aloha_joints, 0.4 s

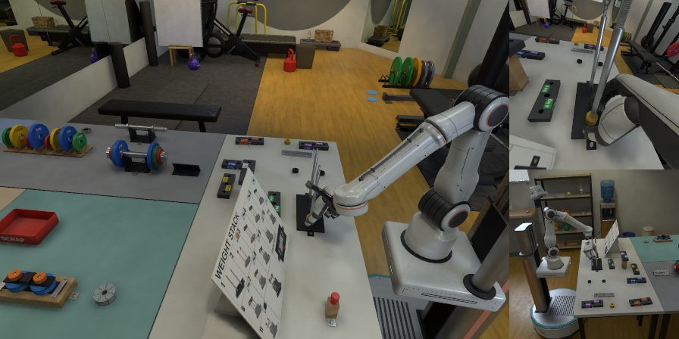R joints -28 0 130 -69 84 141, 478 16 39, 40 -12 -91, -27 -96 1, 49, tips 21 32 177, 34 101 178, 8 102 178, -14 58 91, -31 55 82. Torso joints 408. Base. Camera 548 890 807, 14 -82 -56, -98 -18 3
[-0.493, 0.000, 2.269, -1.209, 1.472, 2.460, 0.36, 0.021, 0.032, 0.177, 0.034, 0.101, 0.178, 0.008, 0.102, 0.178, -0.014, 0.058, 0.091, -0.031, 0.055, 0.082, 0.408, 0.000, 0.000, 0.000]

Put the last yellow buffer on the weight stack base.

[-0.492, -0.012, 2.264, -1.211, 1.487, 2.441, 0.36, 0.021, 0.031, 0.177, 0.034, 0.101, 0.178, 0.008, 0.102, 0.178, -0.014, 0.058, 0.093, -0.030, 0.055, 0.084, 0.408, 0.000, 0.000, 0.000]
